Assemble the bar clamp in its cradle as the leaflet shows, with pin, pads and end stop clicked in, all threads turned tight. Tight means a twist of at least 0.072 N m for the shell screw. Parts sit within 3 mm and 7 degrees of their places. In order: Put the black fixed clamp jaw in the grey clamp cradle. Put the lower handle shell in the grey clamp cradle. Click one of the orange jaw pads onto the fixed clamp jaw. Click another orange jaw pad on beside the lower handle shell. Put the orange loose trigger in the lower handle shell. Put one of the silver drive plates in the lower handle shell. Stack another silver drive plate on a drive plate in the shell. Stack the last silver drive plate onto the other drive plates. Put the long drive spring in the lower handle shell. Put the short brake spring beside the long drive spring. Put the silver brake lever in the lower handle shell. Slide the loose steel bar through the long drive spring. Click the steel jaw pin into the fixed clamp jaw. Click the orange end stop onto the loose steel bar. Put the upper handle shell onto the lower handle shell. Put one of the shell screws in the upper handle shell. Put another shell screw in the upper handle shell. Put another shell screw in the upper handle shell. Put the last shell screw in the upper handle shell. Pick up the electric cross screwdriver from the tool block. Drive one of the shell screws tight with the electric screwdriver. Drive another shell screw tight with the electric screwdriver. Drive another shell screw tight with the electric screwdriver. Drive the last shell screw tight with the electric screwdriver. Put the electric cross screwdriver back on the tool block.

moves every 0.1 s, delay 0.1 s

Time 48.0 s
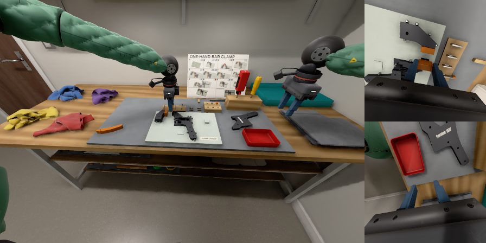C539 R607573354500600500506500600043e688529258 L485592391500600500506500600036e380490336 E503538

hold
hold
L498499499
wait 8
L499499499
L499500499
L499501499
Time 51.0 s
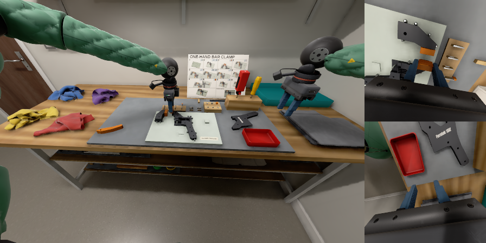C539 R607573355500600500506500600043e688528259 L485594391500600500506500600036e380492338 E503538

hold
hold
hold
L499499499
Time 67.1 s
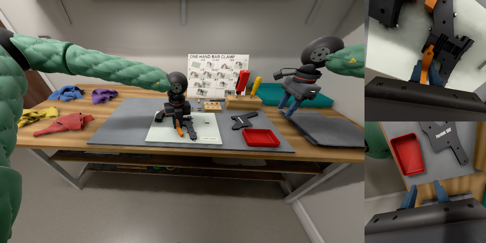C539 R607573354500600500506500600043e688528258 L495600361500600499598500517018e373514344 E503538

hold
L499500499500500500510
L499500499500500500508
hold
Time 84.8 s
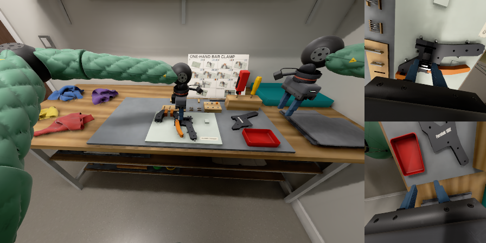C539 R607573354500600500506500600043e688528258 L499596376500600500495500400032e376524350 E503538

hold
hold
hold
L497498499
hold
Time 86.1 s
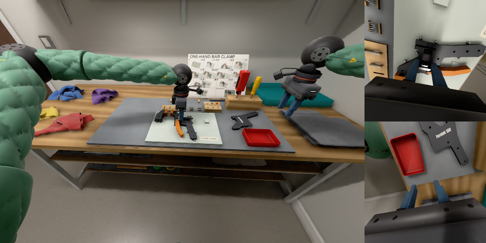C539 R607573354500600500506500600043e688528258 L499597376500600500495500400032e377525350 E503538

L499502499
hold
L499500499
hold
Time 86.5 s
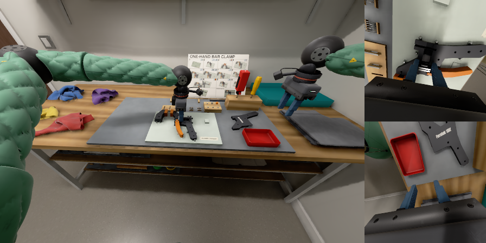C539 R607573354500600500506500600043e688528258 L499598376500600500495500400032e377526350 E503538

hold
L499500499500500499510
L499500499500500499508
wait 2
L500497499
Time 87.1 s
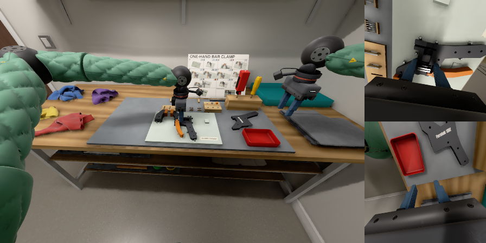C539 R607573354500600500506500600043e688528258 L499599376501600500495500400042e376526350 E503538

L499493499
L499488501
L497483506
L495483516500500500511
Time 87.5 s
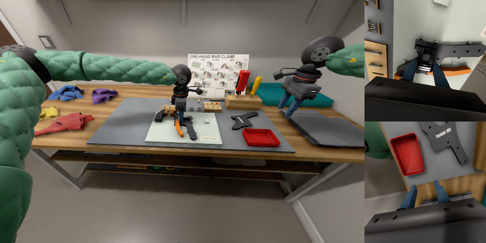C539 R607573354500600500506500600043e688528258 L499597376501600500495500400040e376525350 E503538

L492489531
L489496543e506504504
L487499550501501500500e507505505
L487499551501501500500e510507507
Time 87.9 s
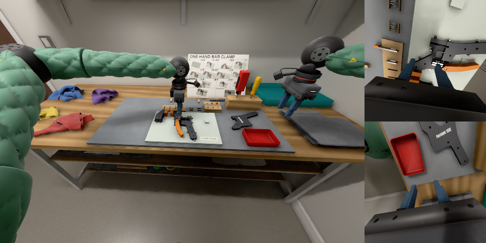C539 R607573354500600500506500600043e688528259 L497592388500600499495499400051e376525350 E503538

L488500547e511509508
L490502538
L493507525
L496510511
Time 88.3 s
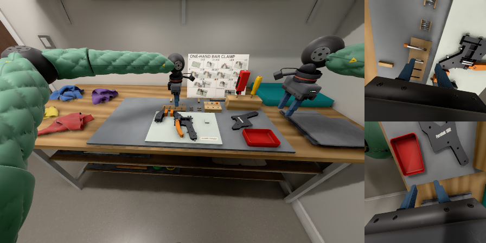C539 R607573354500600500506500600043e688528258 L492593407500600500494500400051e378527351 E503538

L498507502
hold
hold
hold
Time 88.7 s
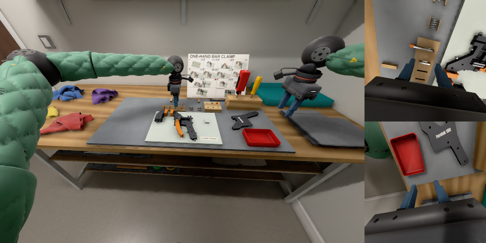C539 R607573354500600500506500600043e688528258 L491596410500600500494500400051e379528352 E503538

hold
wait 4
L499505499
L499511500
L499514500
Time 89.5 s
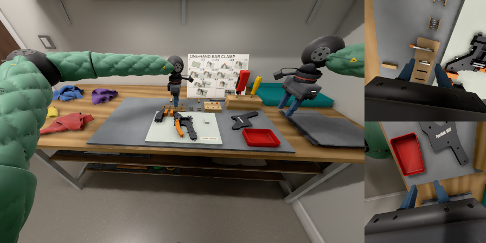C539 R607573354500600500506500600043e688528258 L491597410500600500494500400051e379529352 E503538

L499512499
L499508498
hold
hold
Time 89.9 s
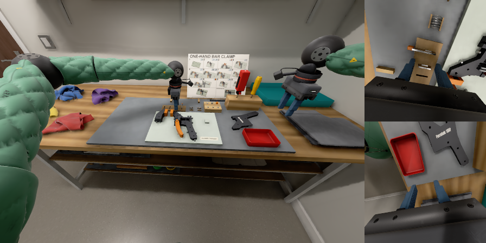C539 R607573354500600500506500600043e688528258 L491602410500600500494500400051e379532352 E503538

L499498499500500500470
hold
hold
hold
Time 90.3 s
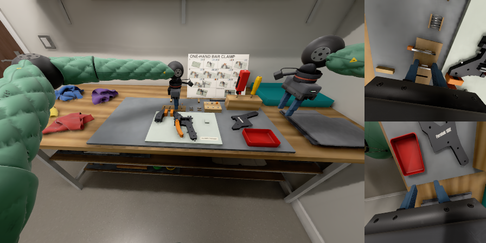C539 R607573354500600500506500600043e688528258 L491602410500600500494500400032e379532352 E503538

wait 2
L499495499
L499489499
L500481497
L501476493e505488500
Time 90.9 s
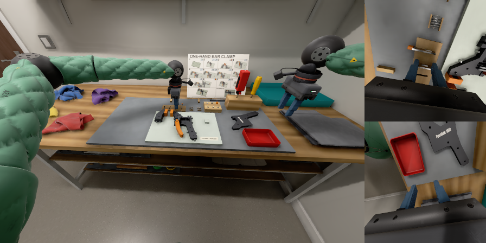C539 R607573354500600500506500600043e688528258 L491600410500600500494500400032e379531352 E503538

L504478481e503489499
L508483464e500492498
L512490451e499494498
L513493447
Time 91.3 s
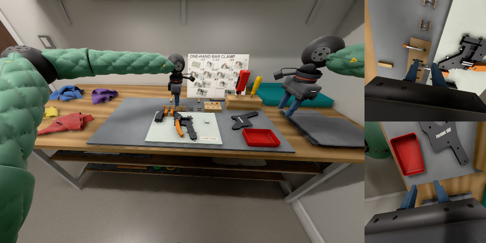C539 R607573354500600500506500600043e688528258 L493592402500600500494500400032e378526350 E503538

L513495446
L512498451499499500500
L509503461
L505510478
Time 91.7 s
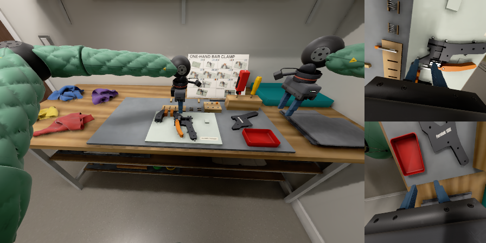C539 R607573354500600500506500600043e688528258 L499591381500600501494501400032e377523349 E503538

L501511491
L500507497
hold
hold
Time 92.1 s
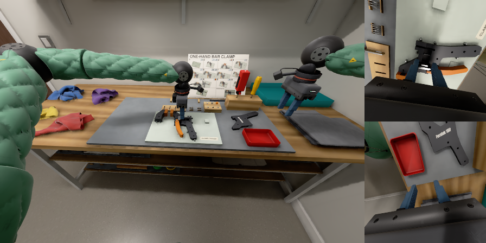C539 R607573354500600500506500600043e688528258 L500595376500600500495500400032e377525350 E503538

hold
hold
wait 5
L499499499
L499500499
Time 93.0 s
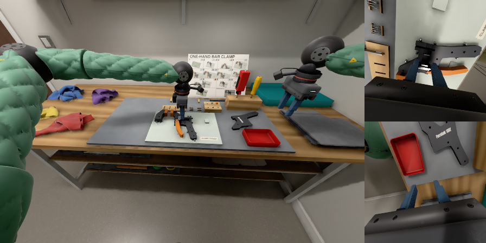C539 R607573354500600500506500600043e688528258 L500595376500600500495500400032e377525350 E503538

L499501499
L499501500
L499501500
L499501499
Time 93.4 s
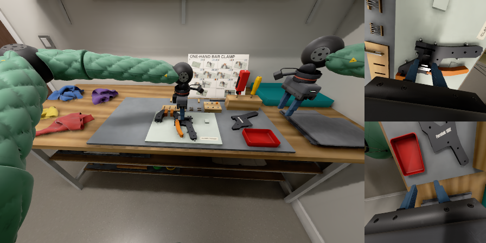C539 R607573354500600500506500600043e688528258 L500596376500600500495500400032e377525350 E503538

L499501499
L499502499e504500502
L499503499e503501502
L499503499
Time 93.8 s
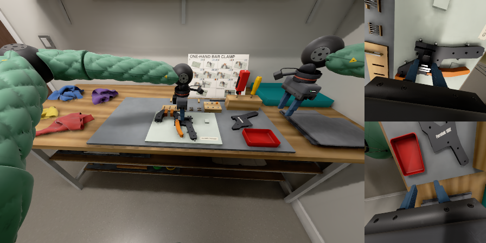C539 R607573354500600500506500600043e688528258 L500597376500600500495500400032e378525350 E503538

L499503499
L499502499
L499501499
hold
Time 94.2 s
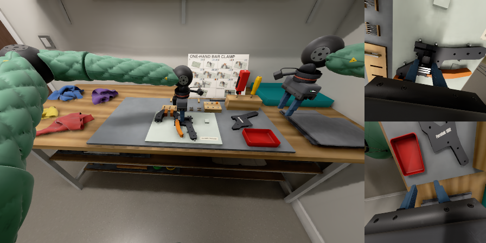C539 R607573354500600500506500600043e688528258 L500598376500600500495500400032e378525350 E503538

hold
L499499499500499500510
L499499499500499500508
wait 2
L499497499
